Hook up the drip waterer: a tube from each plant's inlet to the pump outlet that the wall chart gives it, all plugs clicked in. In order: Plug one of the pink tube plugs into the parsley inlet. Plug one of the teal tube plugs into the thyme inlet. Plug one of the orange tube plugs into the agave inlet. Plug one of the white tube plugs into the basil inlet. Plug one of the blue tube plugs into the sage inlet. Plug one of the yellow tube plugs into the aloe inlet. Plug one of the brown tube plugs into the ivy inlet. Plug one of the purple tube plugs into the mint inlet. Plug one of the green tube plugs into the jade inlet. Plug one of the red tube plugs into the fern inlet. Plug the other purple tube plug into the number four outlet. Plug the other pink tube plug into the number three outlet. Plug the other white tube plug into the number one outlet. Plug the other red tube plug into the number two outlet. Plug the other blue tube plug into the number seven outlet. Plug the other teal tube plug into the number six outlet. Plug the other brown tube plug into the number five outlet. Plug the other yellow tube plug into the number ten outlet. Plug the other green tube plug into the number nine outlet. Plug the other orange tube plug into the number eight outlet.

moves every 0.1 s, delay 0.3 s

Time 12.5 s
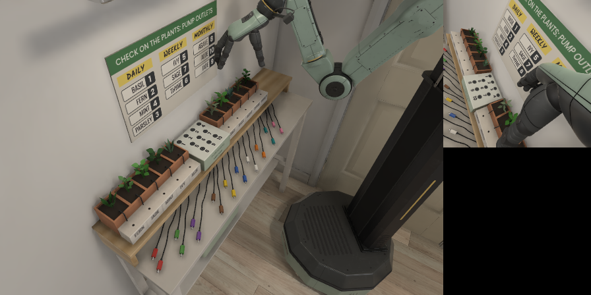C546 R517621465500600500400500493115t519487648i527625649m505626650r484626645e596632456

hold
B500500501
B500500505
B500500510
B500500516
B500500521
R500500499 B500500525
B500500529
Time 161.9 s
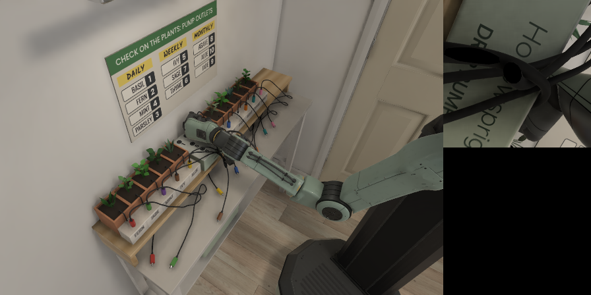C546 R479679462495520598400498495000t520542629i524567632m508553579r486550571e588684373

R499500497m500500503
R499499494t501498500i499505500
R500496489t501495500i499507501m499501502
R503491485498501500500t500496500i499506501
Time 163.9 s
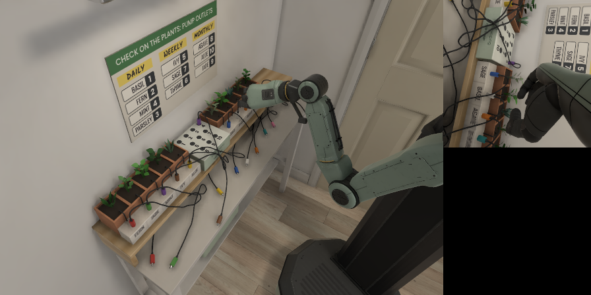C546 R533660466485562577402501481013t522534629i523579631m507552589r486548580e604686386

R531536527495499499500
R528539527495499499500
R524541527496500499500
R519543527497500499500
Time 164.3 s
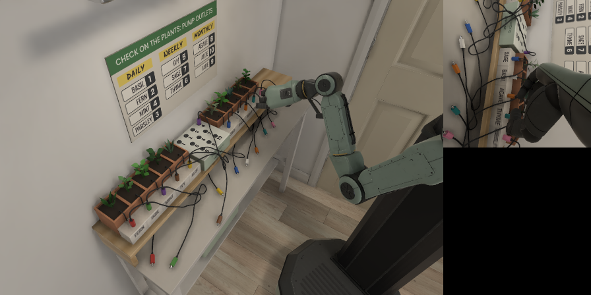C546 R550673478484570570403500478013t522534629i523579631m507552589r486548580e614687390

R514545526497499499500
R510546524
R505544522499500499500
R500540519
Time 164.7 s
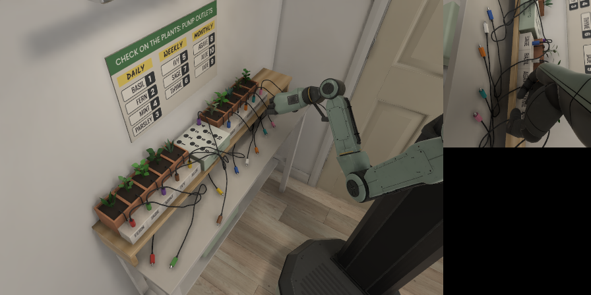C546 R560692490484575565403500476013t522534629i523579631m507552589r486548580e619687391

R499529513500500500500
R498518507
R499507503
hold
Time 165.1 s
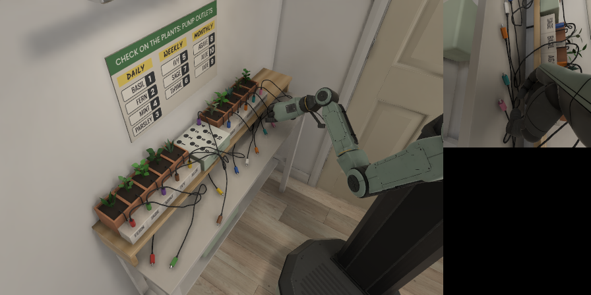C546 R563712500484577562403500475013t522534629i523579631m507552589r486548580e620686394

R500500500
hold
R499500500
R498501500
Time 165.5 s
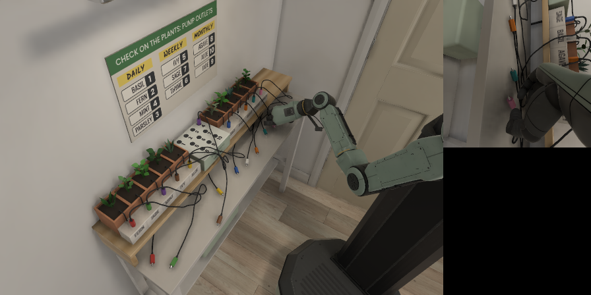C546 R563716502484576562403500475013t522534629i523579631m507552589r486548580e620685395

R497504501500499500500
R496507502
R495509503500499500500t500501500i500498500
R497509501t500504500i501495500
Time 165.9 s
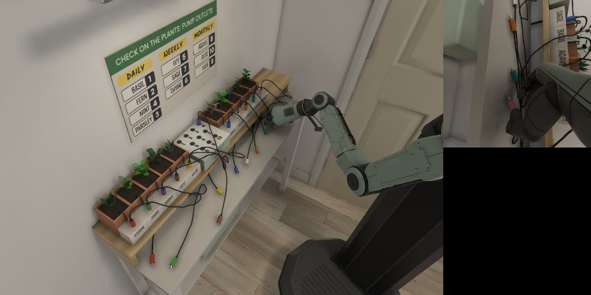C546 R562717502484576562403500475013t522534629i523579631m507552589r486548580e620685395

R499506500500499500500i501495500
Rt500503500i501495500
Rt500502500i500495500
Ri500495500
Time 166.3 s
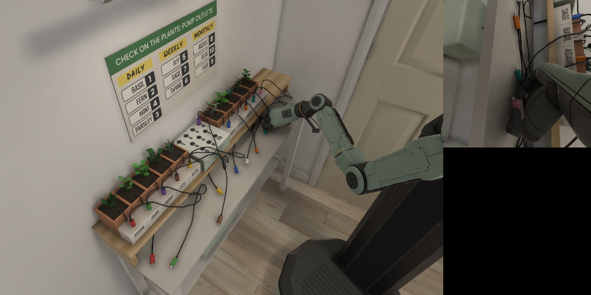C546 R560721503483577562403500474011t522535629i523577631m507552589r486548580e619685396

Rt500502500i501495500
Rt500502500i501495500
Rt500503500i501495500
Rt500504500i500495500
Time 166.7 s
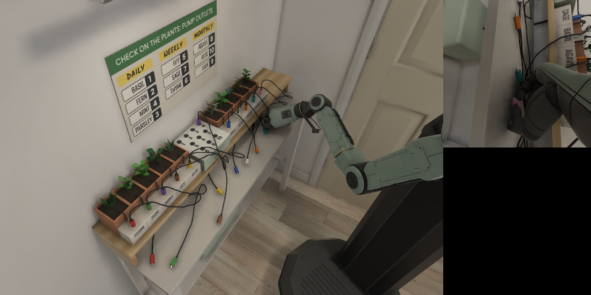C546 R560721502482577562404499473005t522539629i524573631m507552589r486548580e619685396

Rt500502498i500497498
R502502498t501509495i502491495m500500497r500500497
R503502495t502516491i503485491m501500496r500500496
R504501490t503518490i504483490
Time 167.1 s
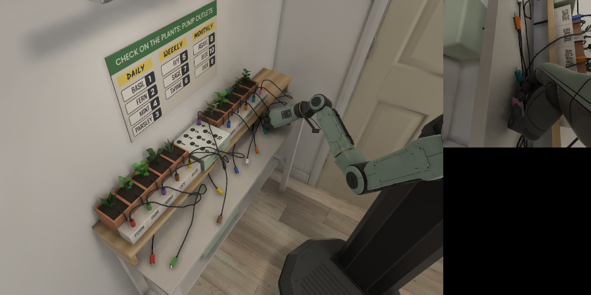C546 R560720502482577562404499473001t522541629i524569631m507552589r486548580e619685397

R506500485t503519490i504482490m500500496r500500497
R509500481t503520489m500500496r500500497
R510500478t502515492i503486492m500500498
R509500479t501505497i501495497m500500501r500500501
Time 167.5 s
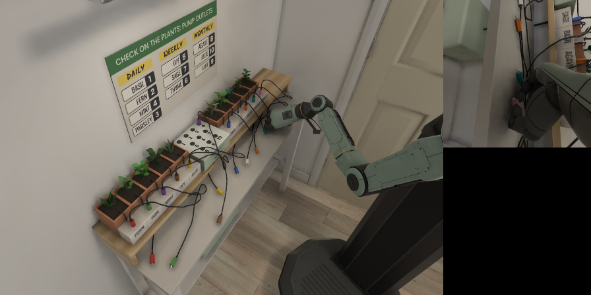C546 R561721500482577562404500473001t522541629i524569630m508552586r486548576e620686394

R508500482t500500499i500500499m500500503r500500502
R505501489t500499500i499501500r500500502
R502502495t500499500i500502500
Rt500498500
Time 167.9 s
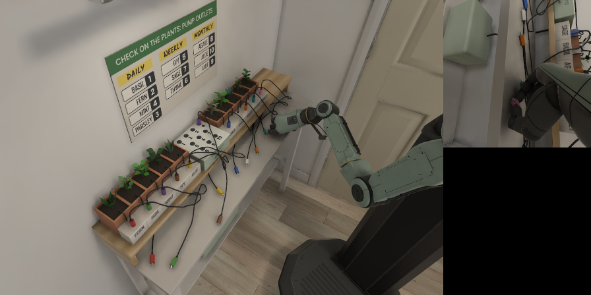C546 R565720492482576562404500473001t522541629i525569631m508552583r486548574e622689386

R500501500499500499500t500496500i499504500
R500498500495500498500t500493501i498509500m500500501r500500501
R499494501491500498500t500495500i498511500m500500502r500500503
R499492502485500496500t500498500i499506500m500500503
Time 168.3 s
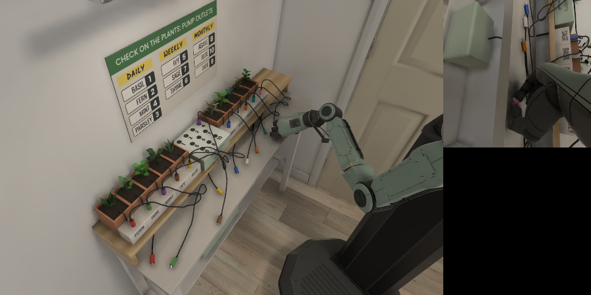C546 R567721488482576562404500473003t522539629i524570630m508552585r486548576e623690383

R499492503480500494500t501500499i500501500m500500503r500500502
R500494505477500494500r500500501
R500497505476500493500i500499500r500500501
R500498505476500493500i500499500
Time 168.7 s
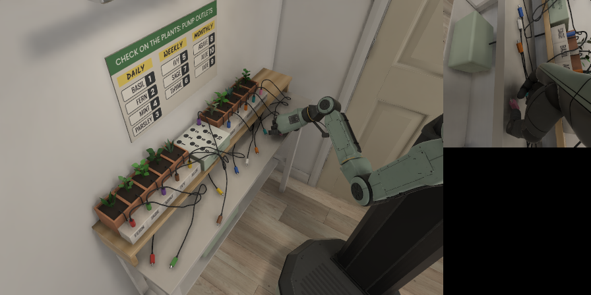C546 R567719488486585551404500473014t522534629i523580630m508552587r486548578e621688390

R500499504476500494500
R500499504479500494500
R500499504482500495500
R500499503484500496500
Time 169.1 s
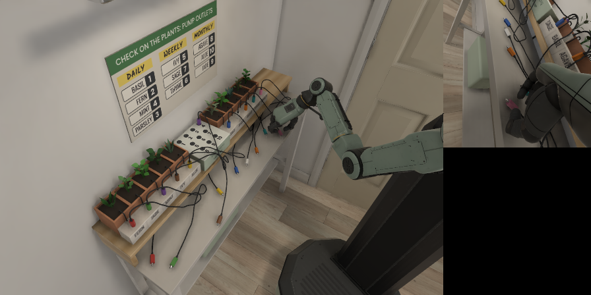C546 R567718489495598518404500473013t523534628i523579630m508552589r486548579e617677409

R500499502487500496500
R500500502491500497500
hold
hold
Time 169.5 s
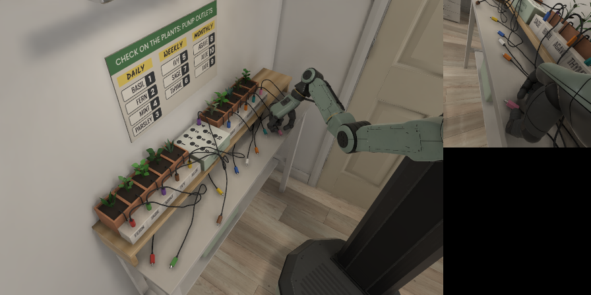C546 R567718489503599488404500473013t523534628i523579630m508552589r486548580e613663425

R500500499500501500500
hold
hold
R500501501
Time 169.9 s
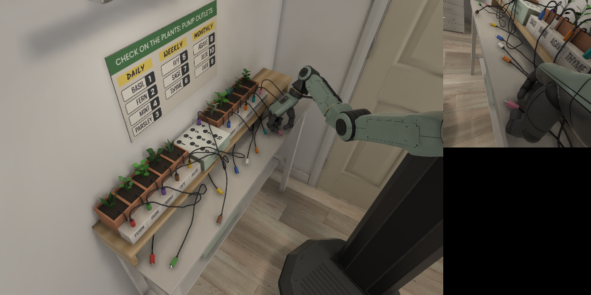C546 R567718489506598480404500473013t523534628i523579630m508552589r486548580e612658430

R500503500
R499506500500501500500
R499508500500502500500t499502500i500498500
R499508500t500505500i501495500
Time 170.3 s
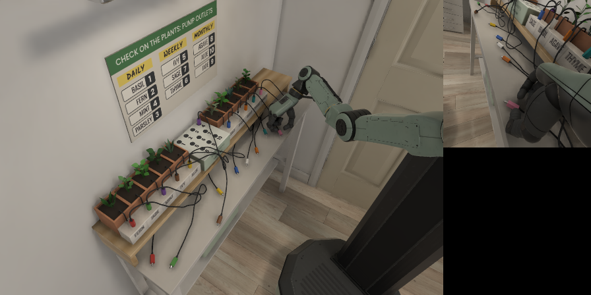C546 R567718489506598480404500474013t523534628i523579630m508552589r486548580e612658430

R500506500
R500503500i500495500
R500501500i500495500
Rt500501500i501495500
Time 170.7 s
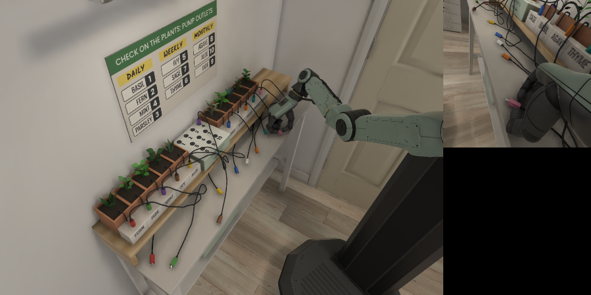C546 R567722489505598479403500475010t522536628i523577631m508552589r486548580e612658430

Rt500502500i501495500
Rt500499500i500501500
Rt500505497i501494496m500500499r500500499
Rt501512494i502488493m500500496r500500496
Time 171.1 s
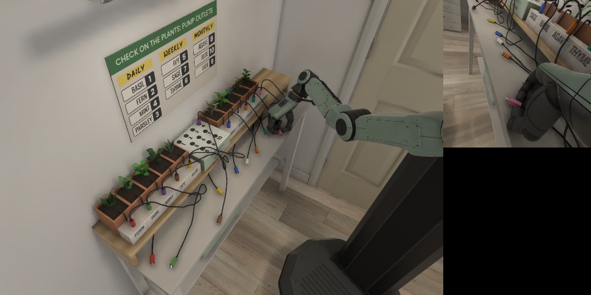C546 R567722489505598480403500475003t523539628i524570631m508552589r486548580e612657430

hold
R500499500t502512495i502489495m500500496r500500496
R500498500m500500496r500500497
R500495500t501513495i502488495m500500496r500500497
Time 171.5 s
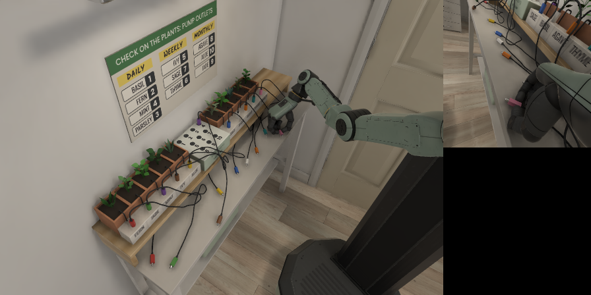C546 R567723489505598480403500475000t522541627i525568629m508552588r486548578e612658430

R500492499t502514494i503487493m500500496r500501497
R500493500
R500496500t502516492i501485491m500501497r500501498
R500497500t502515492i496488493m500501497r500501497
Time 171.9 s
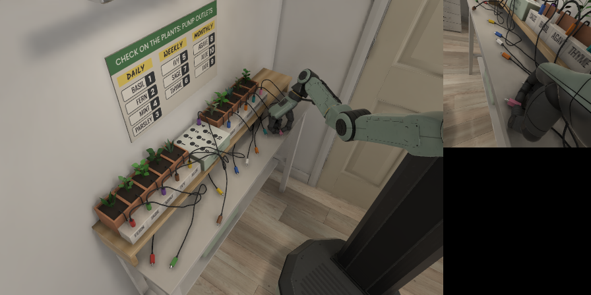C546 R567721489505598480403500475000t523541628i525567630m508553582r486549573e612658430

Rt502511495i495492496m500501497r500501497
Rt503509496i498492496
Rr500501498
Rm500500499
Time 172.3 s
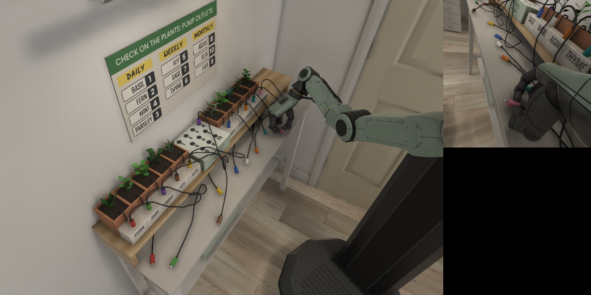C546 R567719489505598480403500475000t522542629i528566630m508553578r486550570e612658430

R500498500501500500500
R500492499503500501500
R499484498505499502500
R497473497507499504500
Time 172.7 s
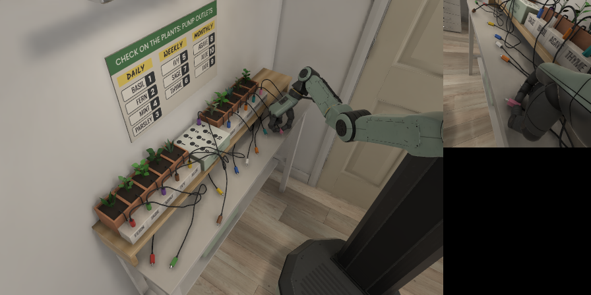C546 R567719489505598480403500475000t523541629i525567631m508554576r486551567e612658430

R495467496509498505500t502510495
R493463495510498505500t502512494i502489494
R489459493511498506500t502514493i502487493
R485456491513497507500t503517491i503485491
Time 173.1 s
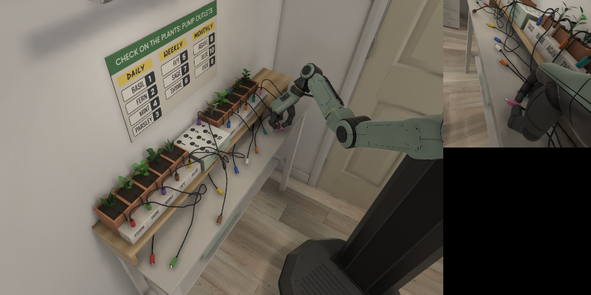C546 R566712489502599487403499474000t523541629i525567631m508554576r486551567e613663426

R480454489514497507500t503519490i504483489
R474455487515497507500
R469457486515497508500
R465460484515497508500t503519489
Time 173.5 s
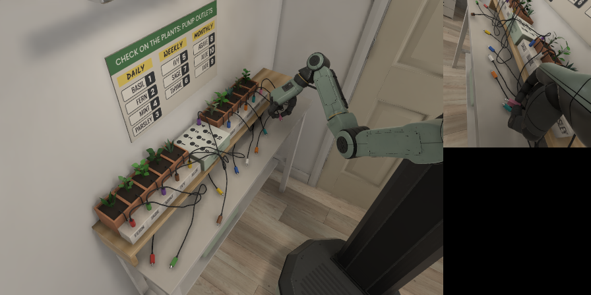C546 R561694487493600506405495471000t523542629i525567631m508554576r486551567e613669420

R463464483515497508500
R460468483515497508500
R458472482515497508500
R457475481515497508500t503518491i503484490
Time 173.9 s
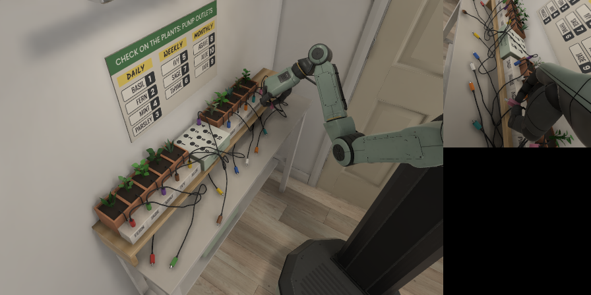C546 R548675481481594528407492465000t523542629i525567631m508554576r486551567e608672415

R456479481515497508500t503519490i504482489
R454483481516497508500t503517491i503484490r500501500
R454487481516497508500t503519489i503482488
R453491481515497508500
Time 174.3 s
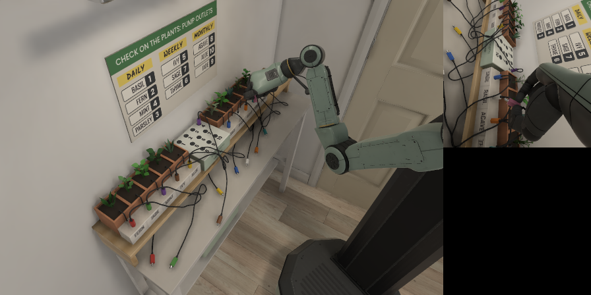C546 R529661474469582548409490459000t523542629i525567631m508554576r486551567e601674409

R452496480515497508500
R452501480516497508500
R453508481516497508500
R456515482515497508500
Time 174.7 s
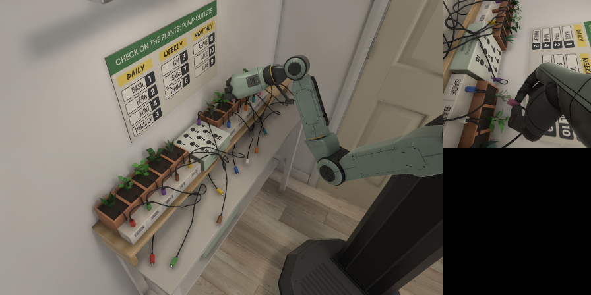C546 R508654467459565564412490453000t523542629i525567631m508554576r486552567e594677400

R460524483515497508500
R465531486515497508500
R473537489514497508500
R483537493512497506500
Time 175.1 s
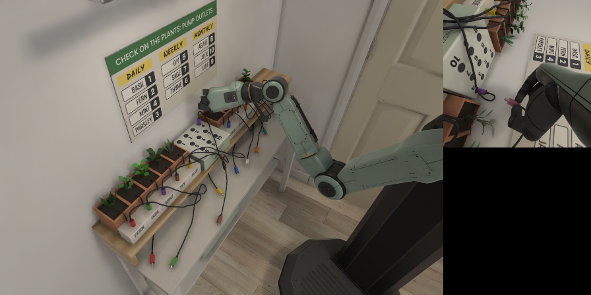C546 R486656459450544574415492447000t523542629i525567631m508554576r486552567e591681388

R492528497508498504500
R498517499505499503500
R500508500t503516491i503485490
Rt502512494i502488493m500501499r500500499
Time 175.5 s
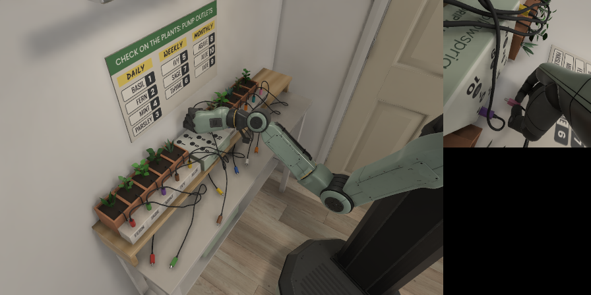C546 R474670454443523579418495443000t523542629i525567631m508554576r486552567e594685380

R500500500t502509496i501491495
hold
Rr500500501
Rm500499501
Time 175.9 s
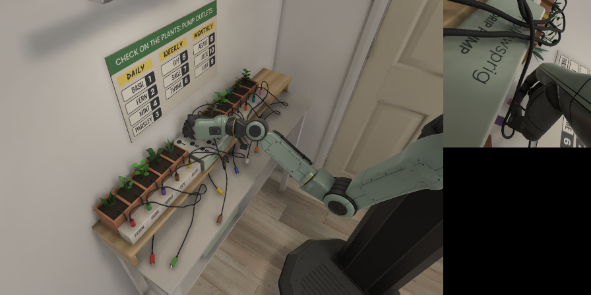C546 R473674454442518579419495442000t523542629i525567631m508554575r486552567e596686378

hold
hold
R500501500501500500500
R500502500501500499500
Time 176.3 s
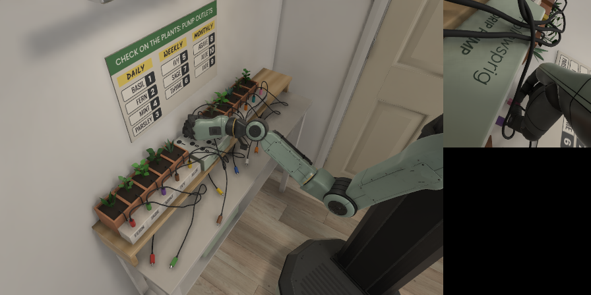C546 R473674454442518579419495442000t523542629i524567631m508554575r486552567e596686378

R500504499501500499500
R500505499
R500507499
R500508500
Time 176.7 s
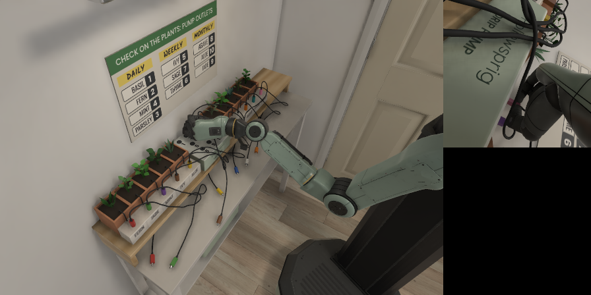C546 R473675454442518579419496442000t523542629i524567631m508554576r486552567e596686378

R500507500
R500506500t502510495i502490494
Rt502512494i502488493
R499505500t503514493i503487492
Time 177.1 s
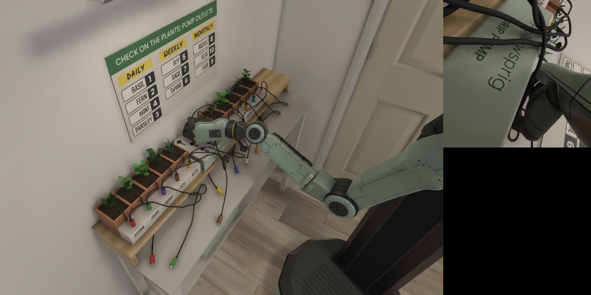C546 R473677453442517580419497442000t523542629i524567631m508554576r486552567e597686378

R500505500t503516492i503485491
Rt503517491i503483489
R500505500500500499500t503518490i502481487
R500505500500500498500
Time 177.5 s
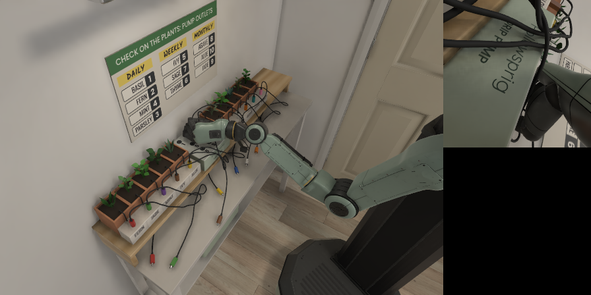C546 R473677453442517580419496442000t523542629i525567631m508554576r486552567e597687377

R500505500501500497500
R499506500
R499507500500500498500
R499509500
